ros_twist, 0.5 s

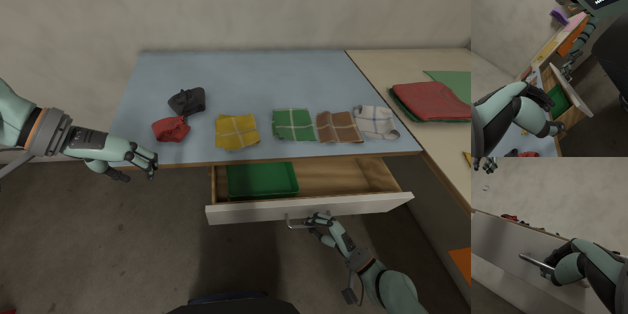R 361 -229 36, 50 59 -63, 77 3 64, 0, tips 12 37 103, 18 43 104, 4 41 102. L 410 144 265, 1 -14 -99, -9 99 -14, 30, tips 12 -18 104, 18 -60 105, 3 -60 106. Base. Head -5 38. Camera 227 -8 567, 57 -7 -82, -8 -100 2

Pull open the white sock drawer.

right_twist: {linear: {x: -0.103, y: 0.000, z: 0.001}, angular: {x: 0.00, y: 0.00, z: 0.00}}
right_gripper: {position: 0.000}
right_thumb: {thumb_x: 0.000, thumb_y: 0.000, thumb_z: 0.000}
right_index: {index_x: 0.000, index_y: 0.000, index_z: 0.000}
right_middle: {middle_x: 0.000, middle_y: 0.000, middle_z: 0.000}
left_twist: {linear: {x: -0.001, y: 0.000, z: 0.000}, angular: {x: 0.00, y: 0.00, z: 0.00}}
left_gripper: {position: 0.030}
left_thumb: {thumb_x: 0.000, thumb_y: 0.000, thumb_z: 0.000}
left_index: {index_x: 0.000, index_y: 0.000, index_z: 0.000}
left_middle: {middle_x: 0.000, middle_y: 0.000, middle_z: 0.000}
cmd_vel: {linear: {x: 0.000, y: 0.000}, angular: {z: 0.000}}
head: {pan: 0.00, tilt: 0.00}
